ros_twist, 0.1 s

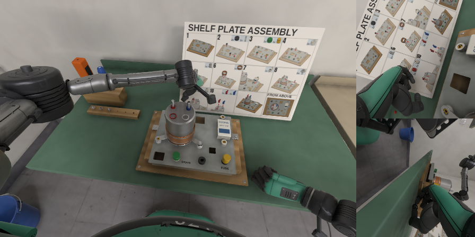R 335 -257 7, 84 14 -53, -16 99 0, 5, tips 18 32 106, 18 60 108, 6 44 75, -10 40 67, -22 39 59. L 579 37 114, 17 29 -94, -86 50 0, 16, tips 17 -25 106, 17 -69 107, 6 -43 74, -10 -40 66, -22 -39 60. Base. Head 8 48. Camera 105 11 558, 61 9 -78, 14 -99 -1

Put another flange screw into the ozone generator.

right_twist: {linear: {x: 0.000, y: 0.000, z: 0.000}, angular: {x: 0.00, y: 0.00, z: 0.00}}
right_gripper: {position: 0.003}
right_thumb: {thumb_x: 0.000, thumb_y: 0.000, thumb_z: 0.000}
right_index: {index_x: -0.006, index_y: 0.009, index_z: 0.001}
right_middle: {middle_x: 0.000, middle_y: 0.000, middle_z: 0.000}
right_ring: {ring_x: 0.000, ring_y: 0.000, ring_z: 0.000}
right_little: {little_x: 0.000, little_y: 0.000, little_z: 0.000}
left_twist: {linear: {x: 0.000, y: 0.000, z: 0.000}, angular: {x: 0.00, y: 0.00, z: 0.00}}
left_gripper: {position: 0.016}
left_thumb: {thumb_x: 0.000, thumb_y: 0.000, thumb_z: 0.000}
left_index: {index_x: 0.000, index_y: 0.000, index_z: 0.000}
left_middle: {middle_x: 0.000, middle_y: 0.000, middle_z: 0.000}
left_ring: {ring_x: 0.000, ring_y: 0.000, ring_z: 0.000}
left_little: {little_x: 0.000, little_y: 0.000, little_z: 0.000}
cmd_vel: {linear: {x: 0.000, y: 0.000}, angular: {z: 0.00}}
head: {pan: 0.00, tilt: 0.00}
